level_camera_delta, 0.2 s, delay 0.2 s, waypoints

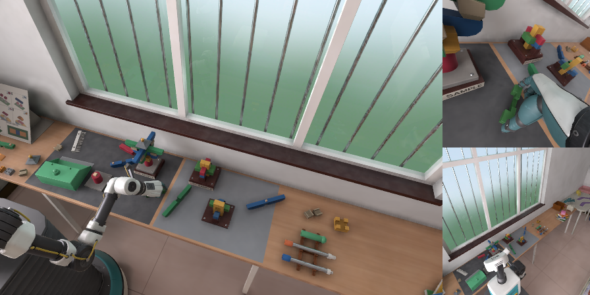R -276 1203 705, -7 98 19, 95 0 31, 65, tips 15 -8 124, 15 99 125, 6 45 63, -10 42 57, -22 41 51. Base. Camera 1228, 3 77 64, 100 -4 0

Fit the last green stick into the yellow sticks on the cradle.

R511470497500500500486t501521503i501481502m500500500r500500500l500501499 B500500500
